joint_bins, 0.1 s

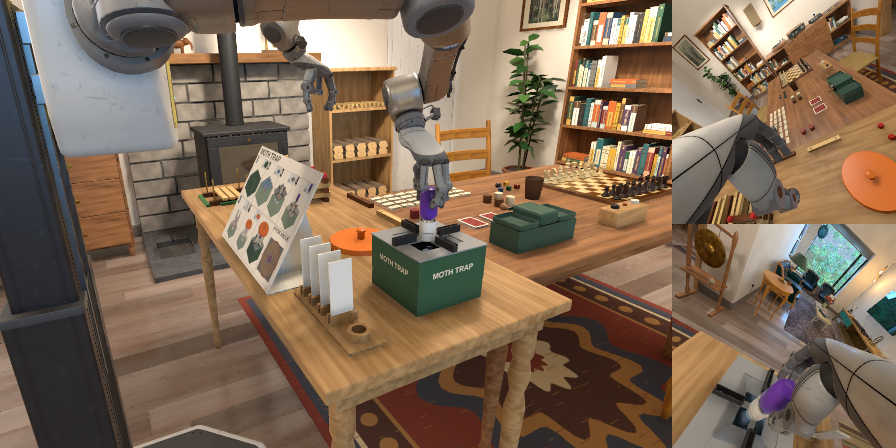R joints 90 31 -103 75 -93 96 -24, 610 -142 221, 0 0 -100, -10 -100 0, 45, tips 14 20 134, 26 81 135, 7 82 135, -11 43 71. L joints 80 84 -73 122 -116 74 -103, 555 299 382, 0 0 -100, -97 -26 0, 47, tips 13 -19 134, 25 -82 135, 6 -82 135, -11 -44 71. Torso joints 847. Base. Camera 53 -857 487, 40 85 -34, 90 -43 -2

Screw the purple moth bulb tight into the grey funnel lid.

132 134 124 145 111 114 106 112 128 128 128 128 128 128 128 128 128 128 128 128 128 128 128 128 128 128 128 116 128 128 128 128 128 128 128 128 128 128 128 128 128 128 128 128
